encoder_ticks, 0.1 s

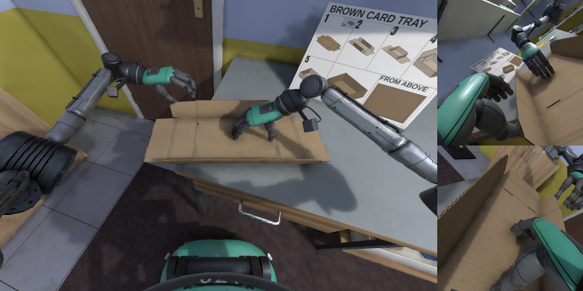R joints 55 47 -49 101 88 -71 -48, 489 -113 795, 1 3 -100, 8 100 3, 96, tips 15 -13 122, 21 106 124, 4 106 125, -13 107 121, -28 104 102. L joints 66 26 -36 49 116 -86 -87, 611 118 857, -1 -59 -81, 3 81 -59, 55, tips 15 -12 124, 21 -82 125, 4 -82 125, -13 -83 122, -28 -84 109. Torso joints 183. Base. Head 0 44. Camera 165 0 1219, 57 0 -82, 0 -100 0
2668,2577,1495,3195,3055,1244,1502,96,15,-13,122,21,106,124,4,106,125,-13,107,121,-28,104,102,2804,2341,1636,2603,3366,1068,1060,55,15,-12,124,21,-82,125,4,-82,125,-13,-83,122,-28,-84,109,183,0,0,2048,2048,2548

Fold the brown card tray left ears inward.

2663,2577,1495,3190,3058,1249,1494,96,15,-12,123,22,106,124,3,106,125,-13,106,121,-28,104,103,2761,2378,1646,2697,3376,1091,1097,55,15,-12,124,21,-82,125,4,-82,125,-13,-82,122,-28,-84,109,182,0,0,2048,2048,2548
